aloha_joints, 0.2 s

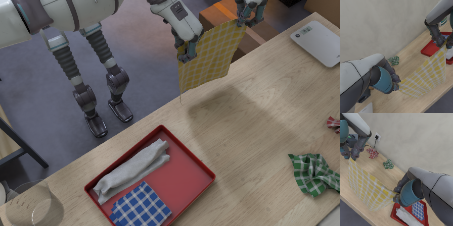R joints 138 22 -92 115 73 -83 86, 626 130 1154, 0 0 -100, 98 18 0, 0, tips 18 51 153, 30 61 154, 5 64 155. L joints 150 78 -106 123 82 -70 38, 632 347 1156, 0 0 -100, -99 16 0, 0, tips 16 -50 153, 30 -59 154, 5 -65 154. Torso joints 429. Base. Camera 1067 -233 1790, -41 29 -87, 58 81 0
[2.624, 1.363, -1.842, 2.150, 1.434, -1.217, 0.667, 0.00, 0.016, -0.050, 0.153, 0.030, -0.059, 0.154, 0.005, -0.065, 0.154, 2.412, 0.378, -1.605, 2.010, 1.269, -1.450, 1.498, 0.00, 0.018, 0.051, 0.153, 0.030, 0.061, 0.154, 0.005, 0.064, 0.155, 0.429, 0.000, 0.000, 0.000]

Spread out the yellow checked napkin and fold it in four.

[2.628, 1.405, -1.826, 2.203, 1.433, -1.240, 0.676, 0.00, 0.025, -0.086, 0.137, 0.029, -0.038, 0.143, 0.007, -0.052, 0.148, 2.417, 0.377, -1.595, 2.061, 1.271, -1.473, 1.544, 0.00, 0.026, 0.085, 0.137, 0.028, 0.038, 0.143, 0.007, 0.052, 0.148, 0.429, 0.000, 0.000, 0.000]
